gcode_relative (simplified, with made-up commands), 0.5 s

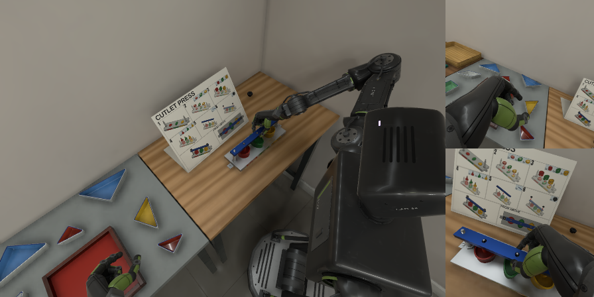R 353 -388 95, 20 35 -92, 88 -47 1, 12, tips 16 27 124, 15 64 126, 6 45 63, -10 43 55, -22 42 51. L 523 254 322, 14 -75 -64, -98 -18 -1, 18, tips 15 -24 124, 15 -70 126, 7 -44 74, -10 -40 66, -21 -39 59. Base. Camera 245 258 886, 24 -53 -81, -94 -32 -6

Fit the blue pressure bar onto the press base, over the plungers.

T1 G91 G1 X-1.0 Y0.7 Z-3.8 A0.0 B0.0 C0.0 S23.3
T1 M100 (thumb) -2.3 -30.9 5.8
T1 M100 (index) -4.3 33.2 8.2
T1 M100 (middle) 0.0 -0.1 2.0
T1 M100 (ring) 0.2 -1.3 1.1
T1 M100 (little) -0.4 -1.0 1.1
T2 G91 G1 X-0.3 Y0.0 Z0.1 A0.0 B0.0 C0.0 S17.3
